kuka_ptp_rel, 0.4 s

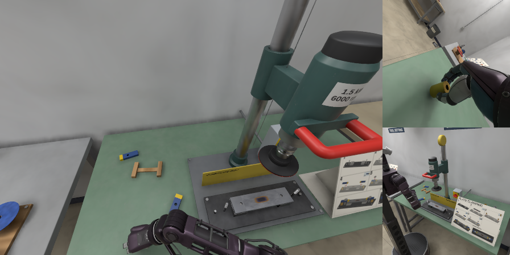R joints 12 14 -64 108 41 -54 -48, 250 163 28, 17 28 -95, -26 94 23, 24, tips 13 20 104, 19 56 105, 5 58 105, -8 34 50, -18 33 45. Torso joints 804. Base. Camera 132 -7 668, 72 -6 -69, -8 -100 0

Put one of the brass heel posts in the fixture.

PTP_REL {A1 -1.60, A2 10.83, A3 5.39, A4 14.56, A5 1.10, A6 -3.29, A7 5.92}
GRIP(8.7)
SET_thumb({thumb_x -0.6, thumb_y 2.7, thumb_z -1.0})
SET_middle({middle_x 0.1, middle_y -0.9, middle_z -0.1})
SET_ring({ring_x 0.1, ring_y 0.8, ring_z -2.0})
SET_little({little_x -0.4, little_y 1.0, little_z -1.6})
